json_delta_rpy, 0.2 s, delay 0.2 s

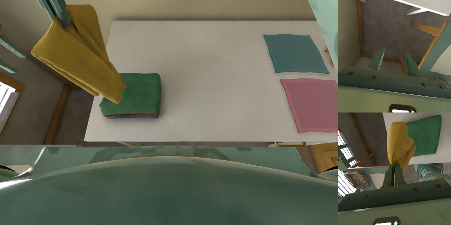R 406 212 1130, 0 25 -97, 3 -97 -25, 4. L 436 480 982, -1 2 -100, -100 0 1, 52. Base. Head 0 69. Camera 145 1 1290, 36 0 -93, 0 -100 0

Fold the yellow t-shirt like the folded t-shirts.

{"right": {"grip": 0.00}}
